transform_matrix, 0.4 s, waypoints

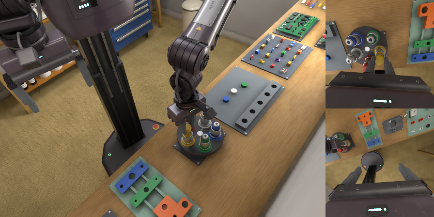R 394 -206 1258, 0 0 -100, 0 -100 0, 110. L 469 68 979, 0 0 -100, 3 -100 0, 25. Base. Camera 813 -184 1581, -58 29 -76, 55 83 -10
right matrix: 1.000 -0.001 -0.001 0.394 -0.001 -1.000 0.001 -0.206 -0.001 -0.001 -1.000 1.258; gripper: 0.110
left matrix: 1.000 0.031 0.002 0.469 0.031 -1.000 -0.002 0.068 0.002 0.002 -1.000 0.979; gripper: 0.025
base: 0.000 0.000 0.000

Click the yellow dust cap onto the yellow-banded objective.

right matrix: 1.000 -0.001 -0.002 0.394 -0.001 -1.000 0.000 -0.207 -0.002 0.000 -1.000 1.258
left matrix: 1.000 0.031 0.002 0.469 0.031 -1.000 -0.003 0.067 0.002 0.003 -1.000 0.966; gripper: 0.000
